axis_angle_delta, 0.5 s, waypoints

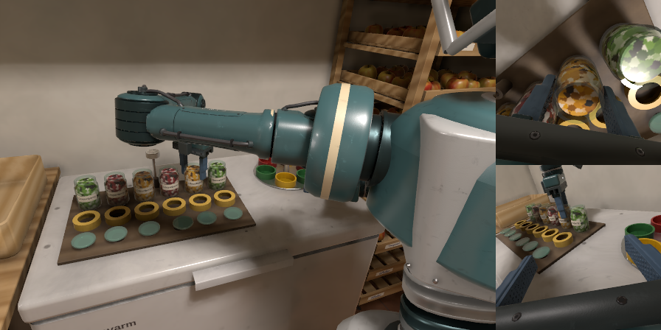R 322 251 113, 8 99 -11, 100 -8 0, 110. L 297 597 70, 0 0 -100, -18 -98 0, 57. Base. Camera -413 219 506, 85 25 -45, 31 -95 5

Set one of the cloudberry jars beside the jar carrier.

right position: 0.3 1.6 -0.8
left position: 0.0 0.0 1.8; gripper: 4.6
base: 0.0 0.0 0.0
